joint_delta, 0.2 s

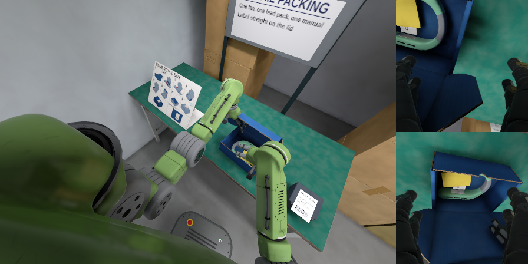R joints -24 -36 68 90 31 -118 -23, 468 -64 182, 45 4 -89, 8 99 9, 126, tips 18 -74 147, 18 74 147, -18 74 147, -18 -74 147. L joints -8 16 56 34 46 -119 -46, 633 94 157, 14 -13 -98, 9 99 -11, 126, tips 19 74 146, 18 -74 146, -18 -74 146, -18 74 146. Torso joints 751. Base. Camera 98 33 788, 52 26 -81, 44 -90 0

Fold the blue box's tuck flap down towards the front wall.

R473505503478454494594500t500499500i500500500m500500500r500500500 L498571445471500509421500t500500500i500501500m500500500r500500500 B500500500
